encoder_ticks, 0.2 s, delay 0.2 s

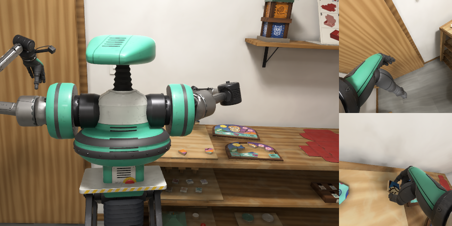R joints 108 60 -114 84 58 -61 78, 620 -431 68, 1 -1 -100, 75 -66 1, 23, tips 15 20 124, 15 71 126, 7 44 68, -10 40 61, -21 40 55. L joints 90 88 -46 115 88 -88 27, 447 374 328, 1 -1 -100, -100 0 -1, 96, tips 15 12 123, 21 -106 124, 4 -106 125, -13 -107 122, -28 -104 102. Torso joints 216. Base. Camera -942 15 681, 93 -17 -33, -16 -99 5
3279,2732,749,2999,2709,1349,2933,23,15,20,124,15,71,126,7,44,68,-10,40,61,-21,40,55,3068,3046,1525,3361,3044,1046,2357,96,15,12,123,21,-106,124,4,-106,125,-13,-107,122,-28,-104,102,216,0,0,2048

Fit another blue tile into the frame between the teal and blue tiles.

3302,3009,767,3120,2908,1554,2320,8,15,28,122,16,62,124,7,44,64,-9,41,57,-21,41,52,3068,3046,1524,3360,3043,1047,2356,96,15,12,123,21,-106,124,4,-106,125,-13,-107,122,-28,-104,102,216,0,0,2048
